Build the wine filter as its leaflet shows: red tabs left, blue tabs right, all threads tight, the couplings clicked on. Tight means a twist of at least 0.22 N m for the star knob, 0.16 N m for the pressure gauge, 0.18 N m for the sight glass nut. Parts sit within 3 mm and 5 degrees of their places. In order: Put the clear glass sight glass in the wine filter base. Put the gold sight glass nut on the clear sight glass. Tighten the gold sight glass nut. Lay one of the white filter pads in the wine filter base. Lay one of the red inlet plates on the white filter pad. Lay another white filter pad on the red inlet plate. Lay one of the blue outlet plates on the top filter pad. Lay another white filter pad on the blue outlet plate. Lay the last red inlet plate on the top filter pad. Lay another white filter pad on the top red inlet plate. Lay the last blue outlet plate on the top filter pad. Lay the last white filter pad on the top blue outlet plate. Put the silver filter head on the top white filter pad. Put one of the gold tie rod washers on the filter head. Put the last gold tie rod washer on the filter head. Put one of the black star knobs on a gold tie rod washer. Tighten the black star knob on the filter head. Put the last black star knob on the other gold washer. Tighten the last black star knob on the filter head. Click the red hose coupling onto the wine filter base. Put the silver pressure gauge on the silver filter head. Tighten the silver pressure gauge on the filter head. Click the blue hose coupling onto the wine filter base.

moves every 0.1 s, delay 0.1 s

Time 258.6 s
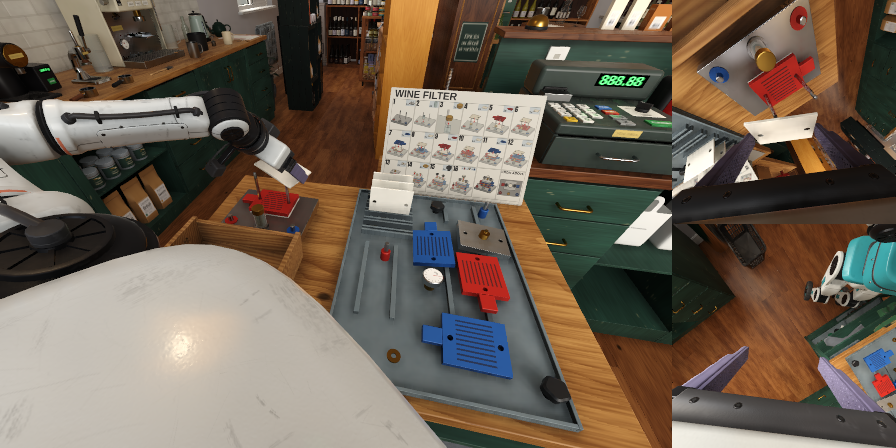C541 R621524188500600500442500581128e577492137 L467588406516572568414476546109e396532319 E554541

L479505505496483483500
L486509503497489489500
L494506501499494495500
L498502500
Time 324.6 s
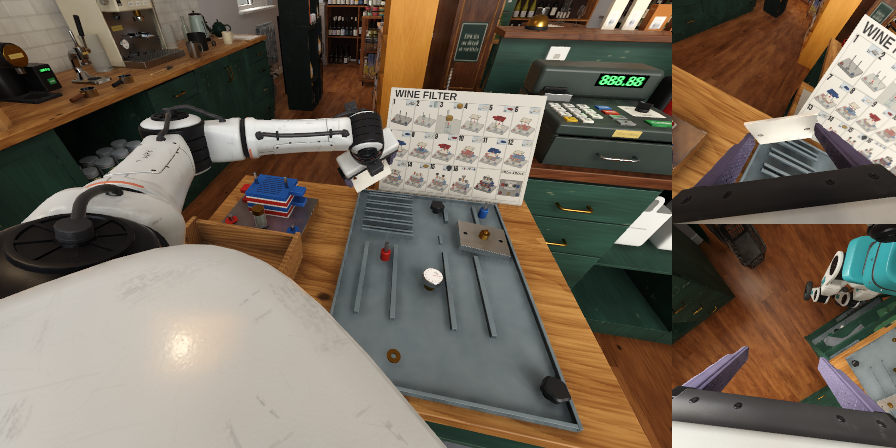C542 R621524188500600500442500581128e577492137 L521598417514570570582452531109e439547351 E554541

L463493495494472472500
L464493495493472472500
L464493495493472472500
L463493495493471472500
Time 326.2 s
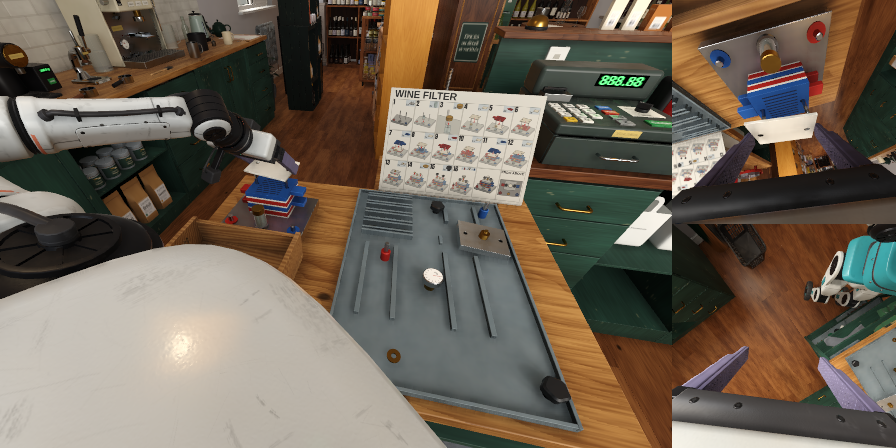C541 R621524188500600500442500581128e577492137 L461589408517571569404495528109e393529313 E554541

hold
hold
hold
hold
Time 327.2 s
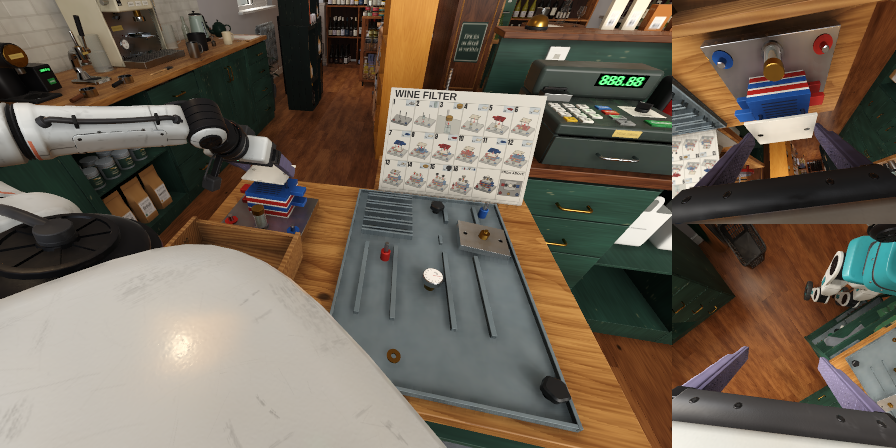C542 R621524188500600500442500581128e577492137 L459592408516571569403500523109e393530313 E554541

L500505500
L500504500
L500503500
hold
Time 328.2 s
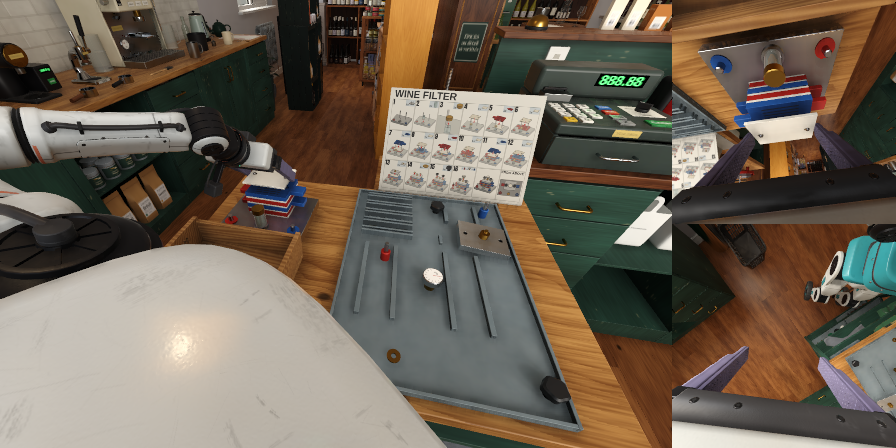C541 R621524188500600500442500581128e577492137 L459596407516571568403500523109e393530313 E554541

L500510500501500500517
hold
L500501500500500500500
hold
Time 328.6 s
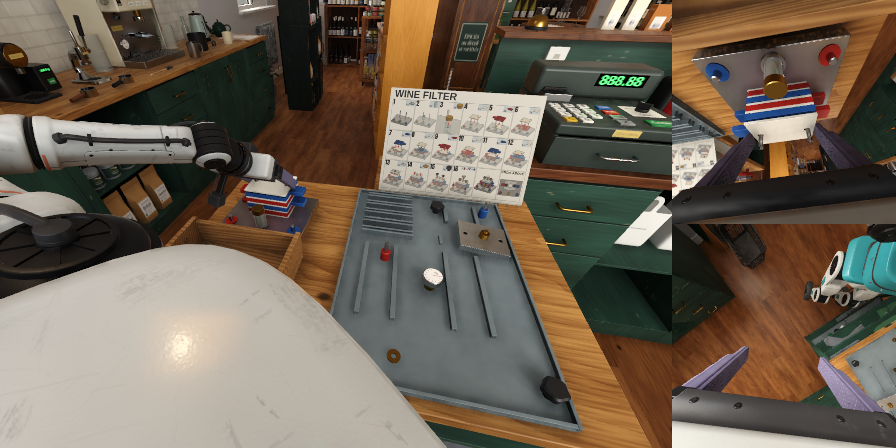C542 R621524188500600500442500581128e577492137 L459600407516570569403499523109e393531314 E554541

hold
hold
hold
hold
L500481500e497501495
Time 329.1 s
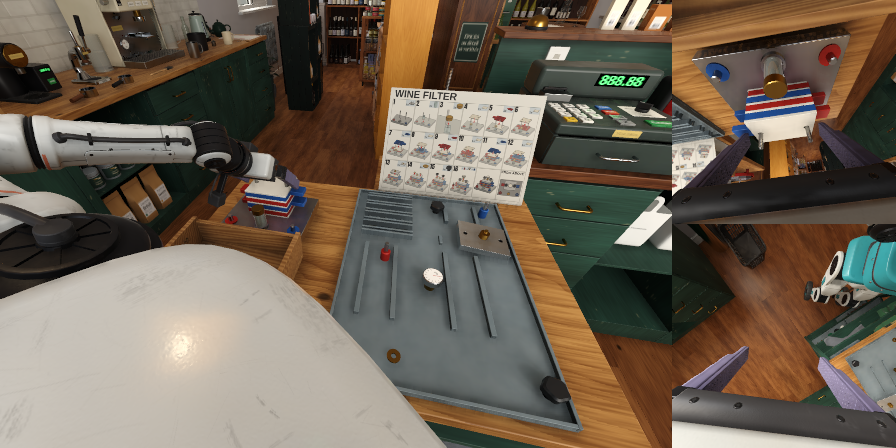C541 R621524188500600500442500581128e577492137 L459600408516571569403500523126e394531314 E554541

L500463500
L500458499
L500466499
L500480501
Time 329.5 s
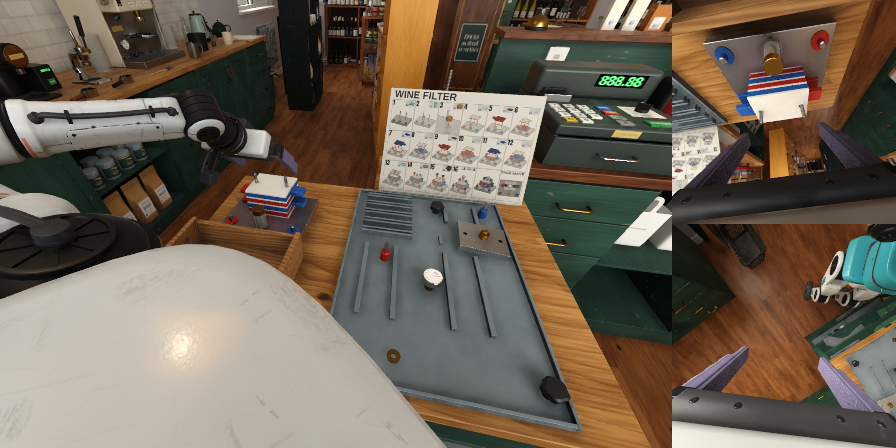C541 R621525188500600500442500581128e577492137 L459586407516571569403500523126e392530312 E554541

hold
hold
L500500500
B500500499
B500500490
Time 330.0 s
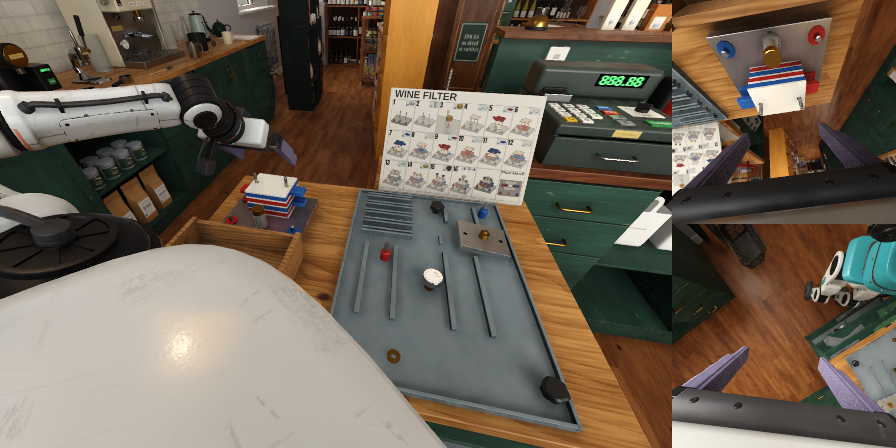C542 R621525188500600500442500581128e577492137 L459583407516571569403499523126e392529311 E554541

B500500474
L502500500 B500500456
R501501499 B500500444
B500500439
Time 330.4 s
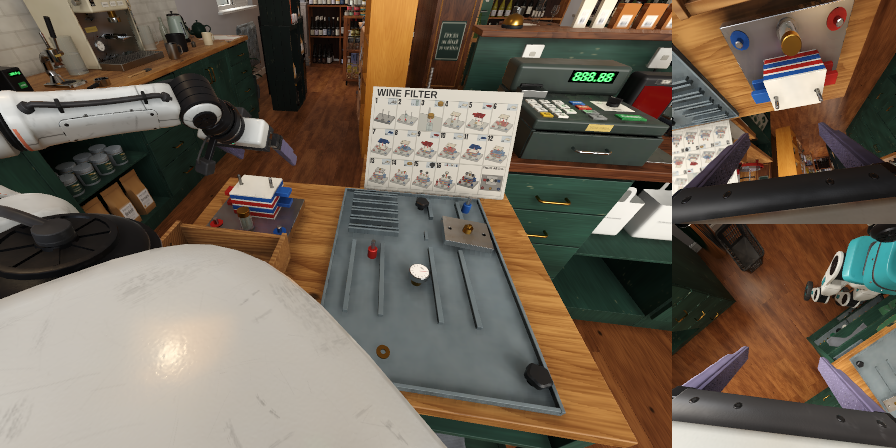C542 R621525188500600500442500581128e577492137 L459583407516571569403500523126e392529311 E554541

L500500500 B500500441
L500500500 B500500449
B500500463
L499500500 B500500481
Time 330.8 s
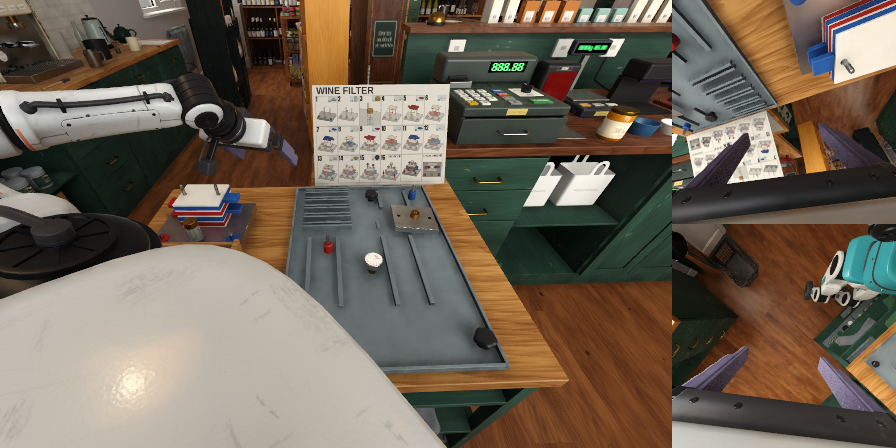C541 R621525188500600500442500581128e577492137 L459583408516571569403500523126e392529312 E554541

hold
R499499501 L498500500
hold
hold
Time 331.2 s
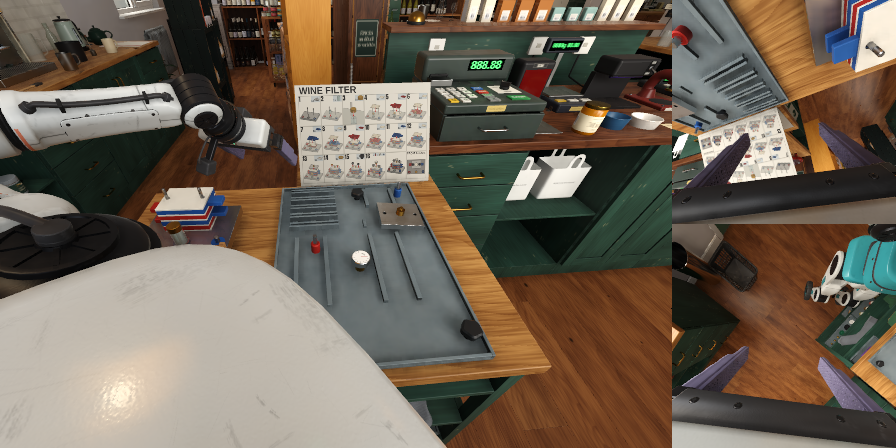C542 R621525188500600500442500581128e577492137 L459583407516571569403499523126e392529311 E554541

hold
L511491499498504503500
L523486498496508507482
L539497496493514511500
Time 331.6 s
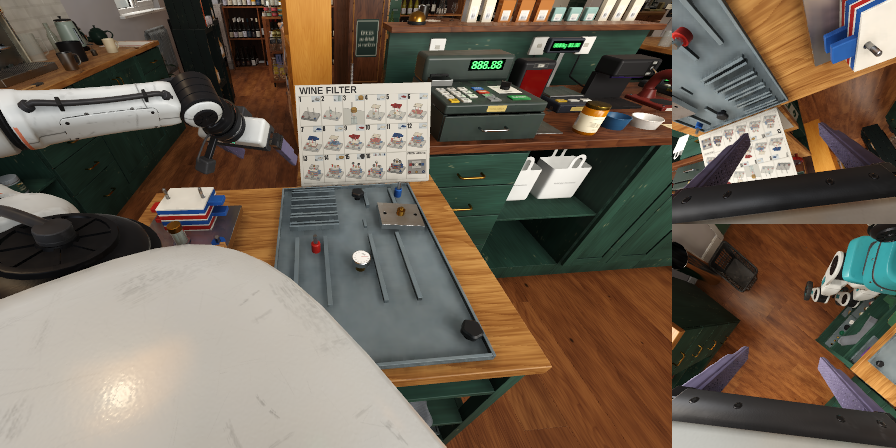C541 R621525188500600500442500581128e577492137 L461581407516572568403498525126e393529312 E554541

L552513496491519513500
L559522495490522514500
L560524494490523513500
L560524494490523512500
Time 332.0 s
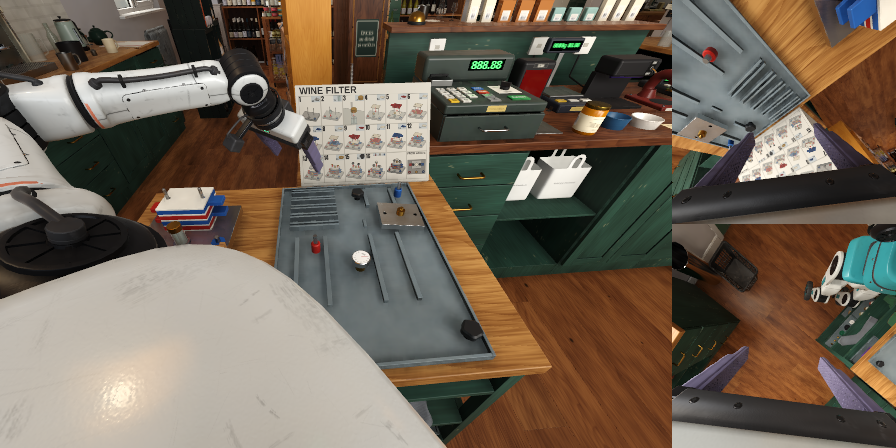C542 R621525188500600500442500581128e577492137 L481584405518582554415486551108e405531330 E554541

L560524494490524511500
L560523494490525509500
L560522494491526507500
L559522494491526506500e558513520
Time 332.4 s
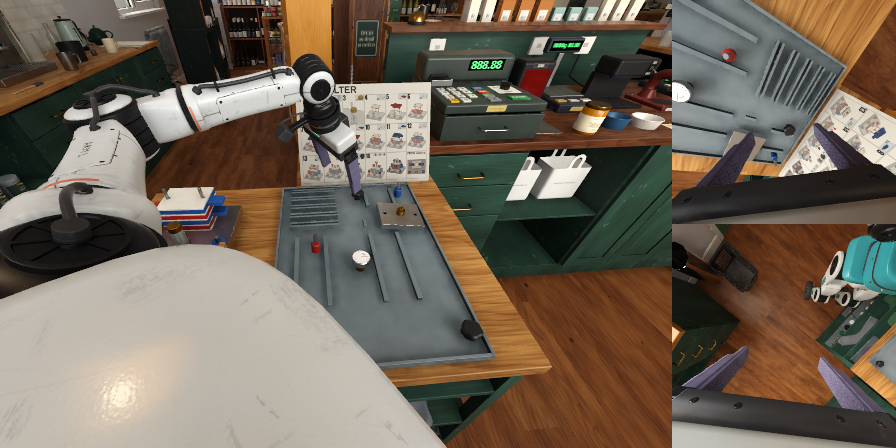C542 R621525188500600500442500581128e577492137 L507595403519593532442484580108e428541347 E554541

L559522493491526504500e561511515
L556520494493525503500
L549520494493522502500
L538514496495517500500
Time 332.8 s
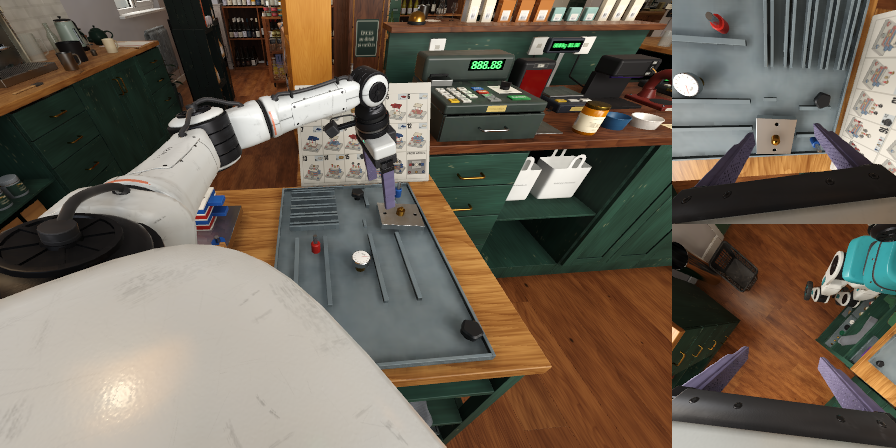C542 R621525188500600500442500581128e577492137 L533605400521597511478494597108e455547353 E554541

L527510498497512499500
L514505500499506499500
hold
L500500502501500500500
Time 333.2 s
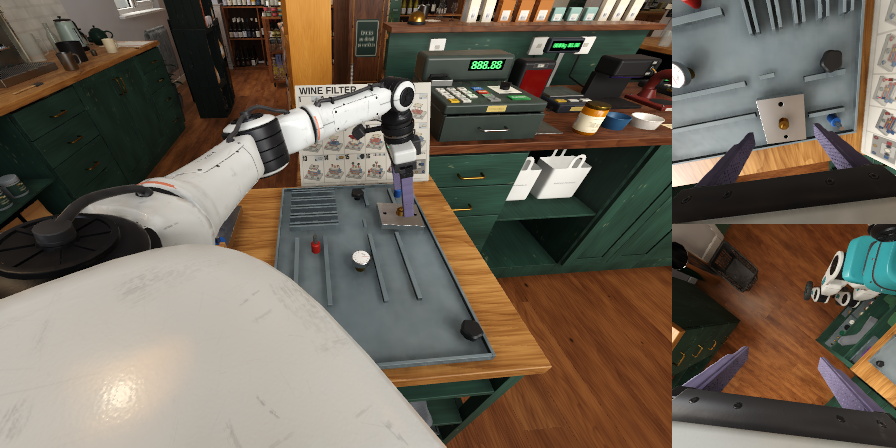C541 R621525188500600500442500581128e577492137 L545609398522598500497501600108e471549353 E554541

hold
hold
hold
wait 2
L502512499
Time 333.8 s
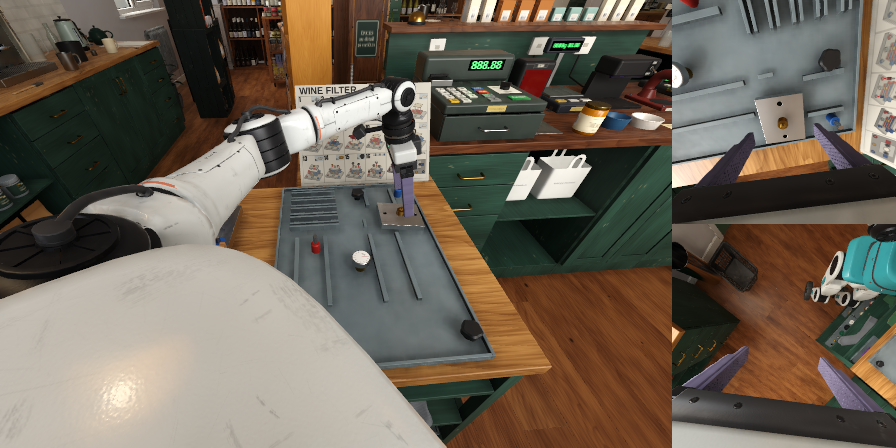C541 R621525188500600500442500581128e577492137 L545609398522598501497500600108e471549353 E554541

L505523499
L506527499
L506523500
L504518500
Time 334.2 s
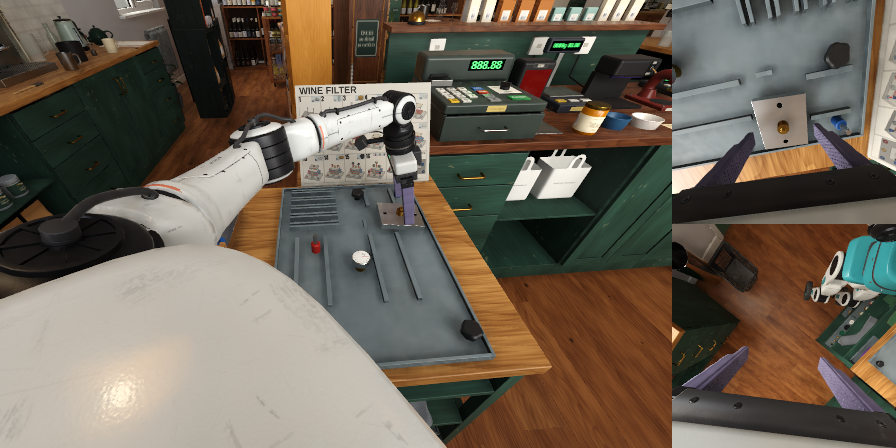C542 R621525188500600500442500581128e577492137 L547617398522598501497500600108e472552352 E554541

L502511500500500500460
L501505500500500500460
L501504500500500500460
hold
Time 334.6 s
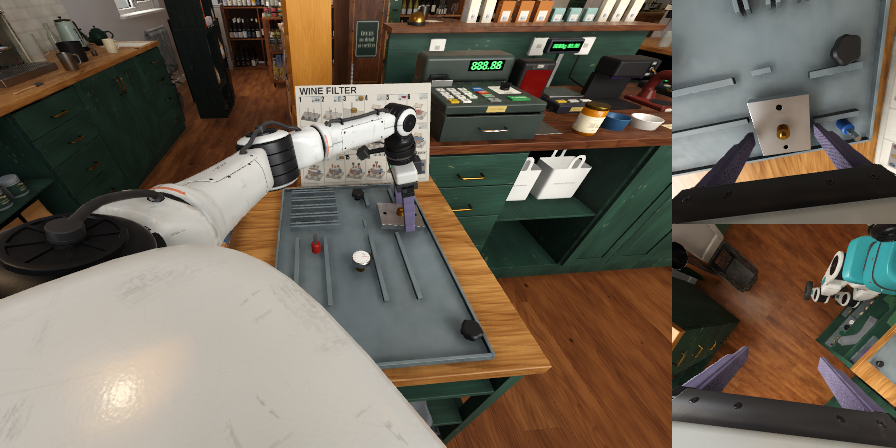C541 R621525188500600500442500581128e577492137 L548622399522598501497499600108e474554352 E554541

L500503498499501500460
L500503497498501500490
L500503498498500500490
L500503498499500500490
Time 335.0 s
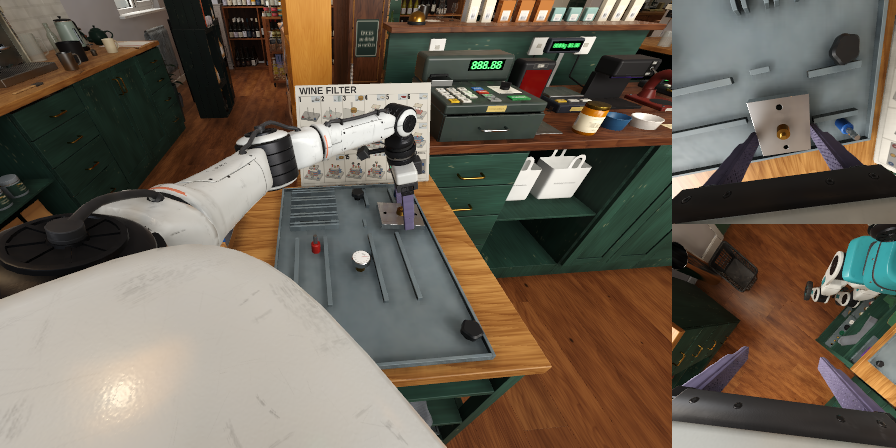C541 R621525188500600500442500581128e577492137 L548622399522598502497499600094e474554352 E554541

hold
hold
hold
L500503498499500500514
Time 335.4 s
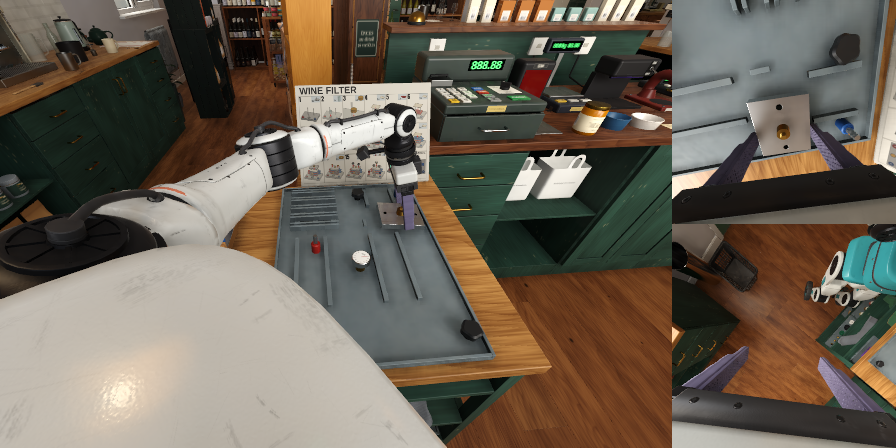C541 R621525188500600500442500581128e577492137 L548622399522598502497499600094e474554352 E554541

hold
hold
hold
L498494500
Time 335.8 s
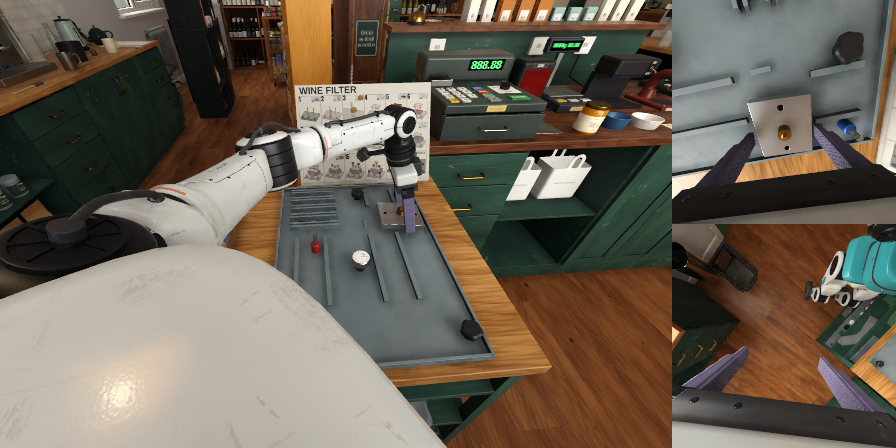C542 R621525188500600500442500581128e577492137 L548623398522598501497499600108e474555351 E554541

L496483500
L494475500
L494473500
L495475500e494487503
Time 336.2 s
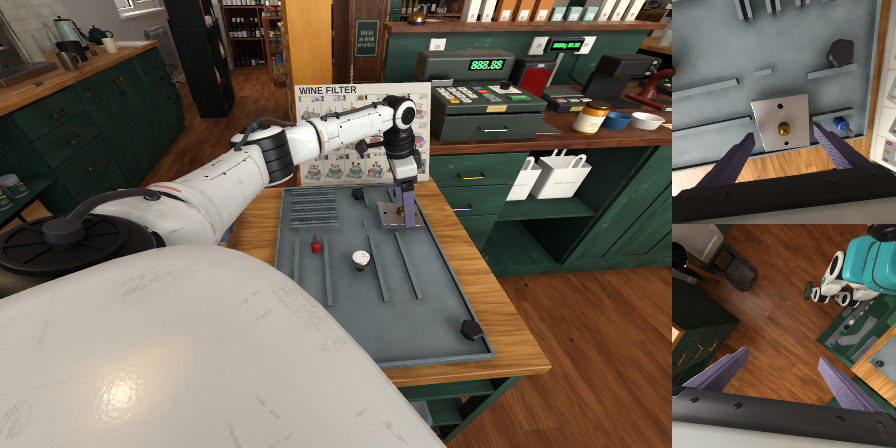C542 R621525188500600500442500581128e577492137 L547617398522598501497499600108e472552352 E554541

L495476500
L496483500
L498492499
hold
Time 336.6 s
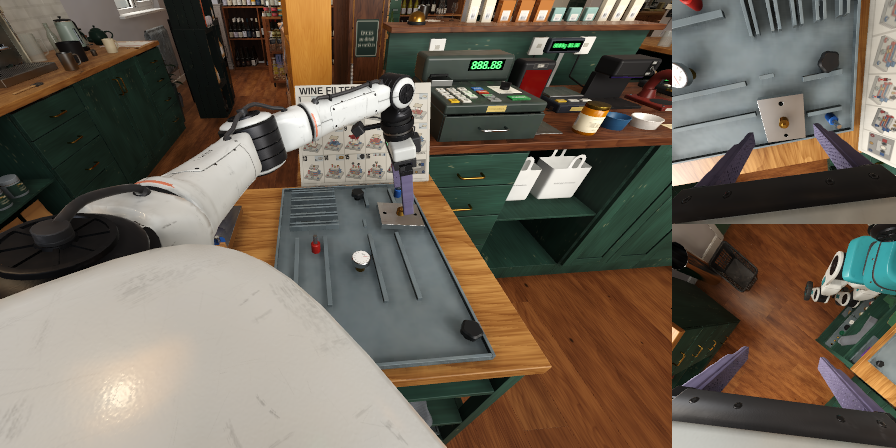C541 R621525188500600500442500581128e577492137 L545607398522598501497499600108e469548353 E554541

hold
L505514501
L509528502499501500500
L510533501
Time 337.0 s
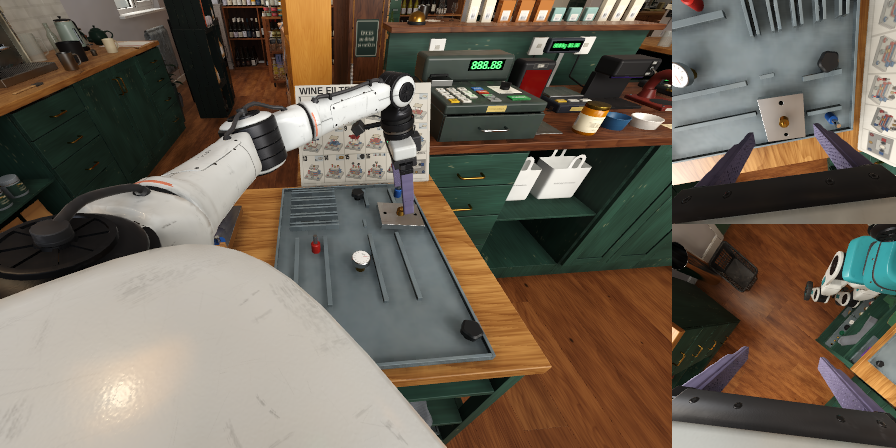C541 R621525188500600500442500581128e577492137 L545608398522598501497499600108e470549353 E554541

L507530501
L505523500
L503515500500499500460
L502507500500500500460
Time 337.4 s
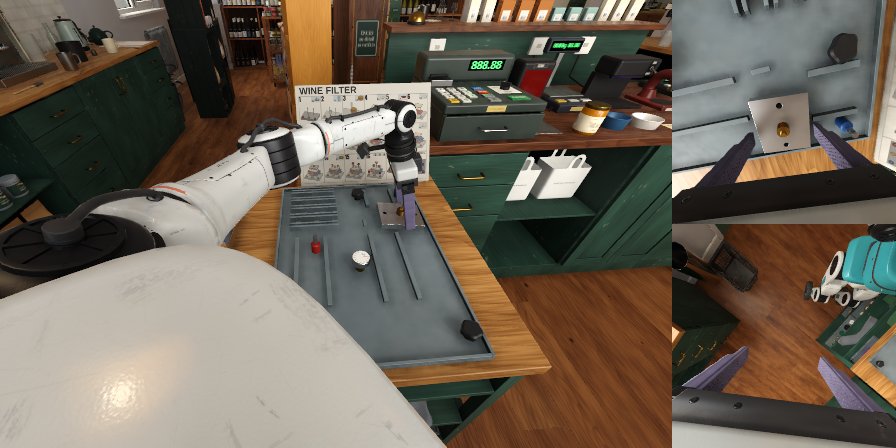C541 R621525188500600500442500581128e577492137 L548621398522598500498501600108e475554351 E554541

L501502500501500500460
L500500500
L499500500500500500460
L499500500500500500490
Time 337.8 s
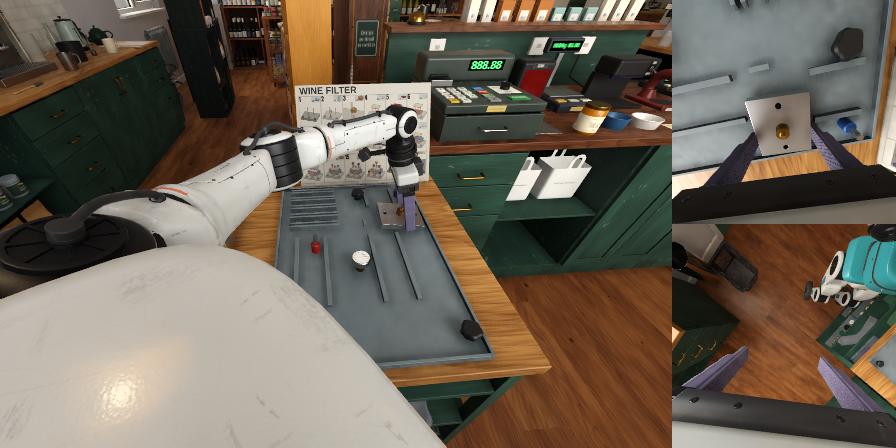C542 R621525188500600500442500581128e577492137 L549623398522598501498500600094e475554351 E554541

L500500500500500500490
L500500500500500500490
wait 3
L500484500
L500468500
L501456500
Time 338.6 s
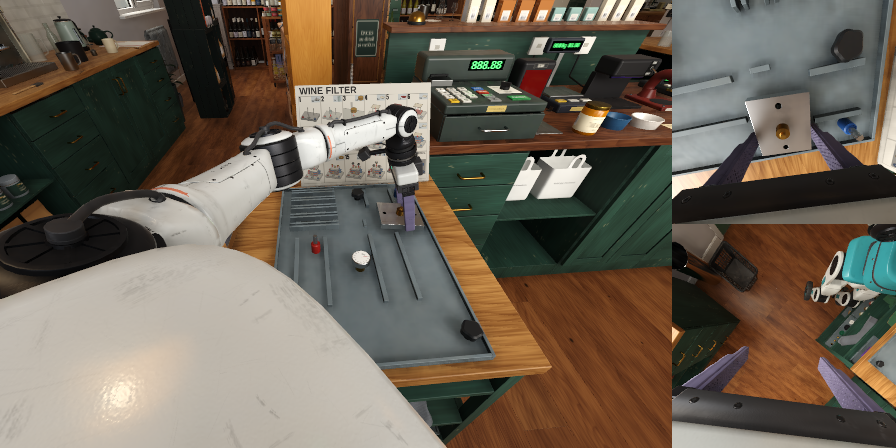C542 R621525188500600500442500581128e577492137 L549621398521598500498500600094e475554351 E554541

L500453500
L500453500e502478503
L500457500
L500463499
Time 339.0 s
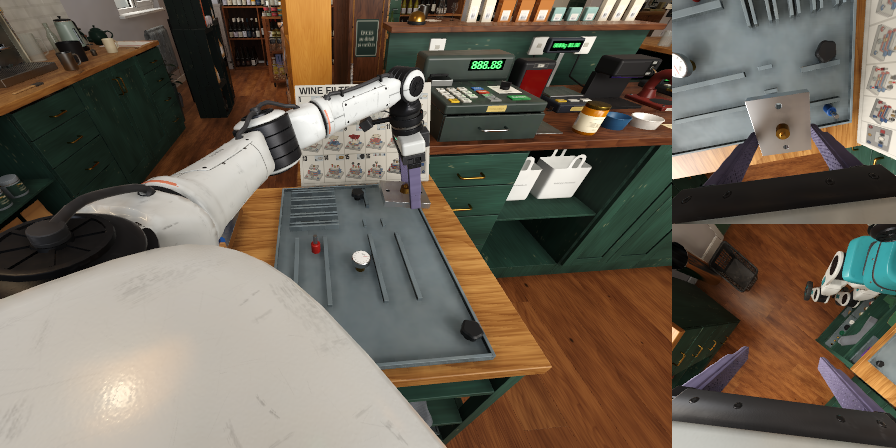C542 R621525188500600500442500581128e577492137 L549602398522598501498500600094e475546352 E554541

L501471499
L500483500
hold
hold
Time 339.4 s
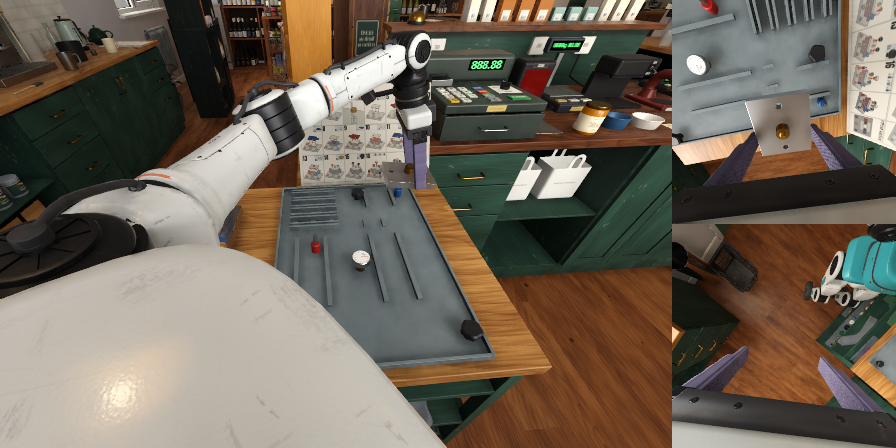C542 R621525188500600500442500581128e577492137 L549590398522598500498500600094e476541353 E554541

hold
B500500501
L500498499 B500500508
B500500520
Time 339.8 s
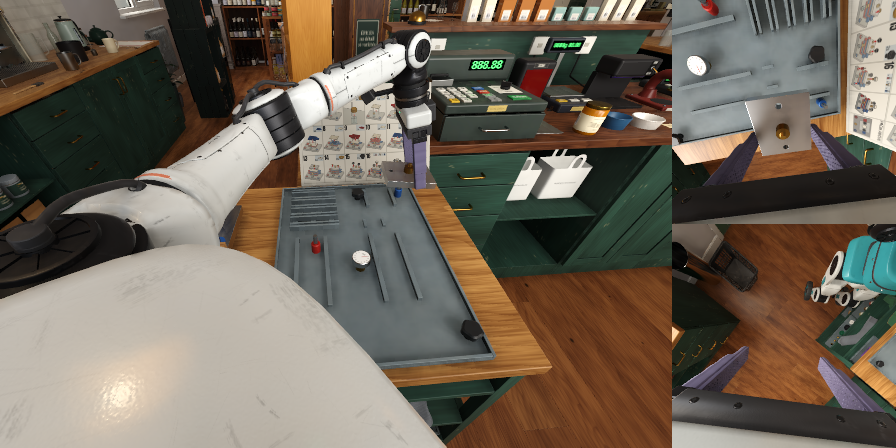C542 R621525188500600500442500581128e577492137 L549590398522598500498500600094e477541353 E554541

B500500534
R499500501 L498499501 B500500547
R500500501 L497499501 B500500558
R500500501 B500500566
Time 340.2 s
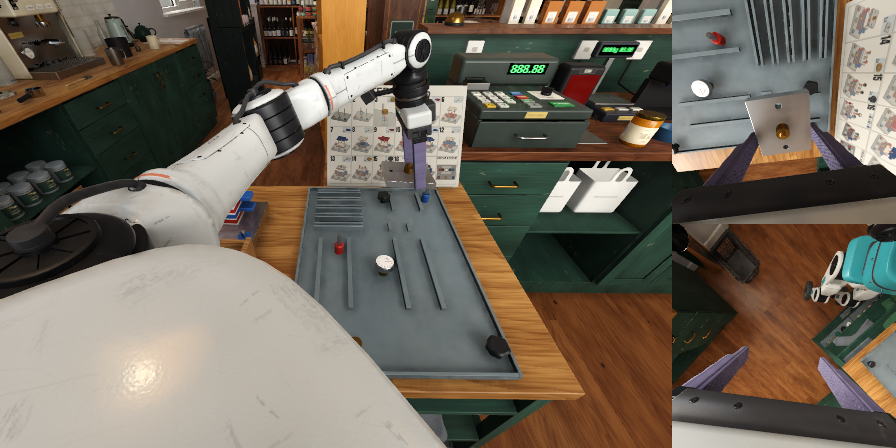C542 R621525188500600500442500581128e575492135 L549590398522598501498500600094e479541353 E554541

L499498500 B500500571
B500500573
L500498499500500501500 B500500572
B500500569
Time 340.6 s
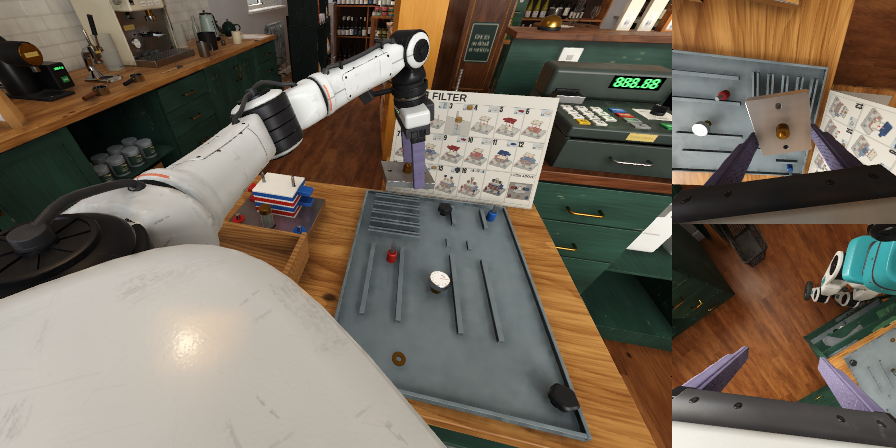C542 R621525188500600500442500581128e575491134 L548590399522598500498500600094e479541353 E554541

B500500562
B500500553
B500500541
L501498499 B500500528
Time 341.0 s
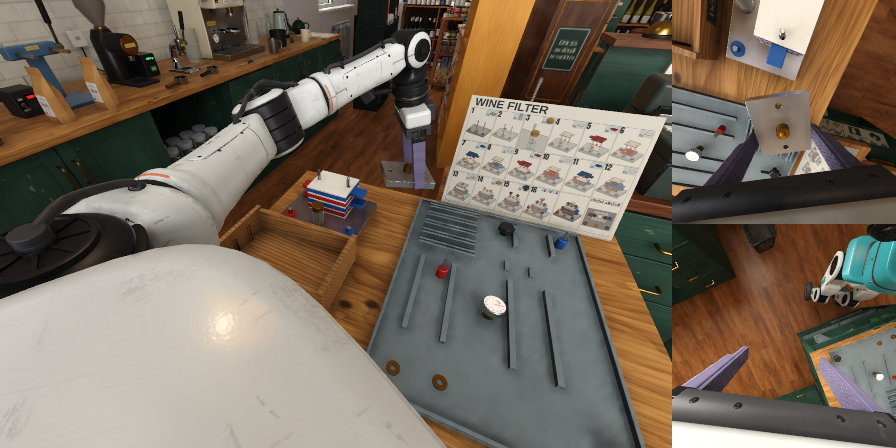C542 R621525188500600500442500581128e576491135 L548590398522598500498500600094e478541353 E554541

R500500498 B500500513
L502498498
R500500498
hold
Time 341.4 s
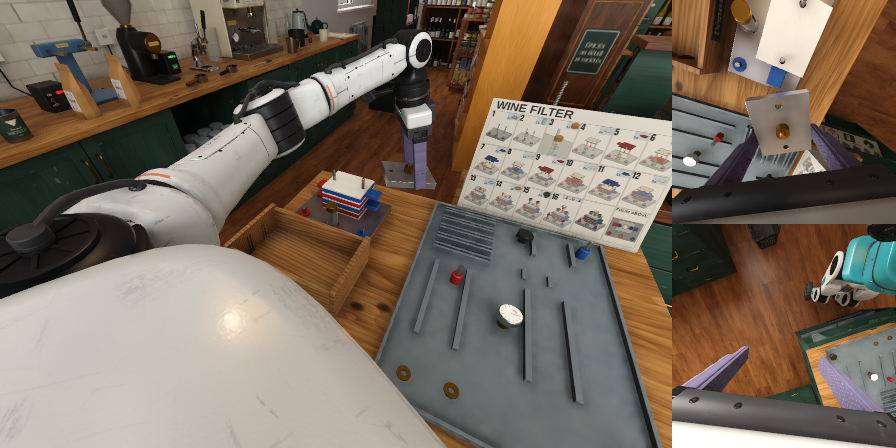C542 R621525188500600500442500581128e577491137 L549590398522598500498500600094e477541352 E554541

hold
L493487501500503500500
L485477502500506500500
L471480504499512498500
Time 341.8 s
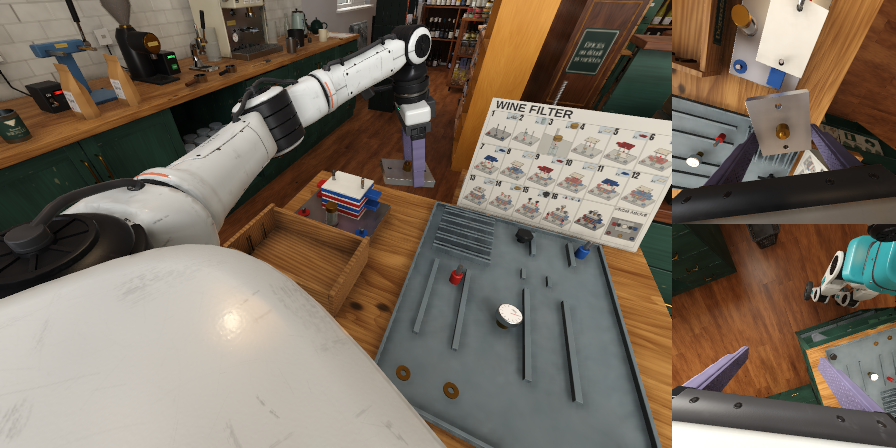C542 R621525188500600500442500581128e577492137 L547587399522598500501500600094e476540352 E554541

L458492506499518498500
L449501509499521497500
L449503508499521497500
L454505507499519497500
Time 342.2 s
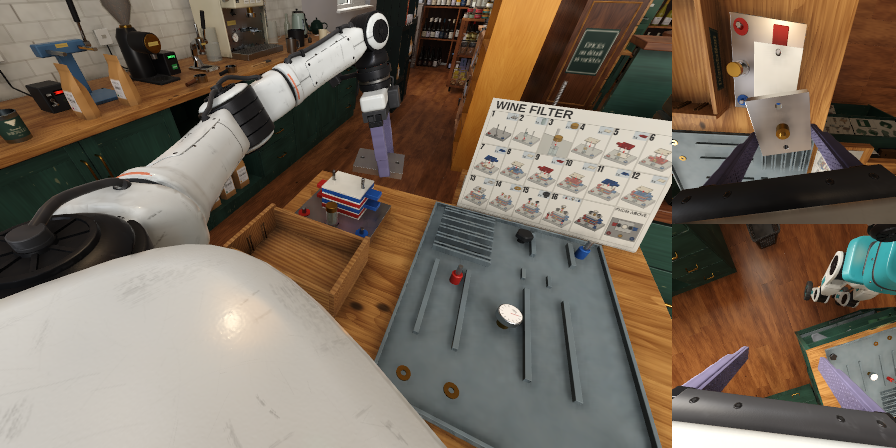C542 R621525188500600500442500581128e577492137 L529585402524597492528501596094e465539354 E554541

L462506506499516497500
L473509504500511498500
L484510502500507499500
L493506501
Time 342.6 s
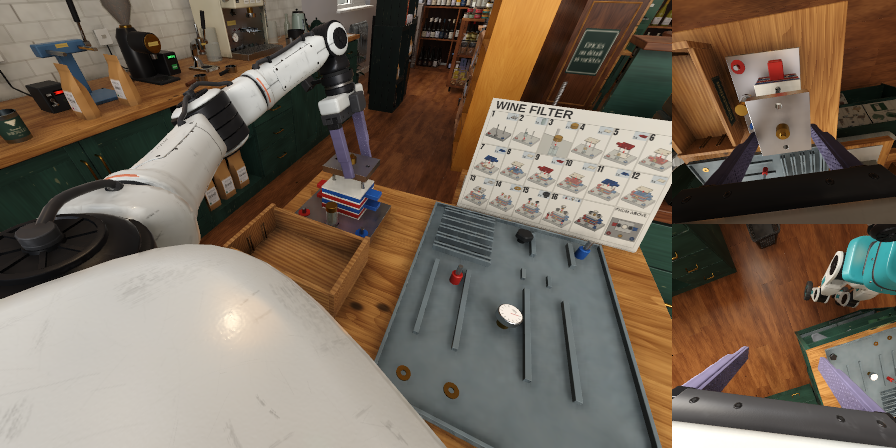C542 R621525188500600500442500581128e577492137 L514589404526595486547500588094e455541354 E554541

hold
L500498499501500501500
L500498499
hold
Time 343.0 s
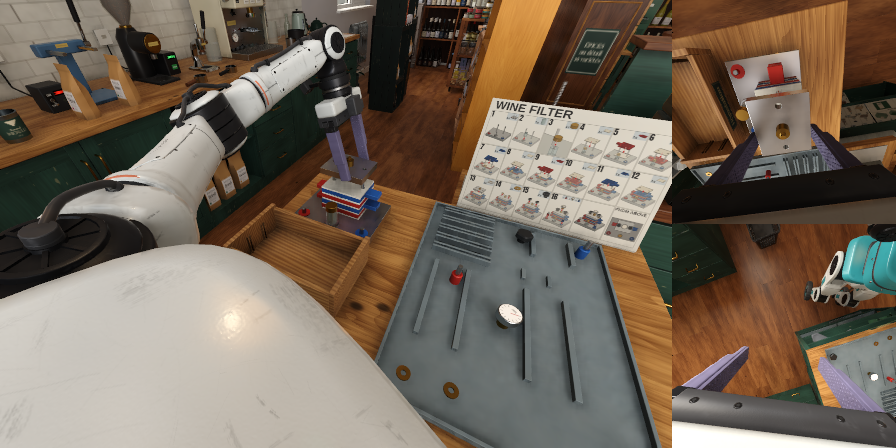C542 R621525188500600500442500581128e577492137 L513590404526596486549500587094e454542354 E554541

hold
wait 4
L501498499
hold
hold
